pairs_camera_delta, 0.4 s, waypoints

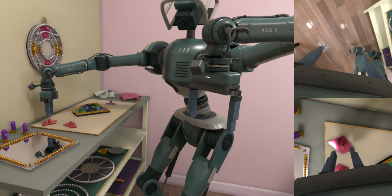R -498 77 1119, -3 97 23, -12 -23 97, 38. L 157 52 547, -3 97 23, -56 -20 80, 110. Base. Camera 407, 3 -97 -23

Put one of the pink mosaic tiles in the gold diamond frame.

R: position x=-3 y=+2 z=-3 rotation rx=+0.0 ry=-0.1 rz=+0.3 | L: position x=+0 y=+0 z=+0 | base forward=+0 left=+0 turn_left=+0.0
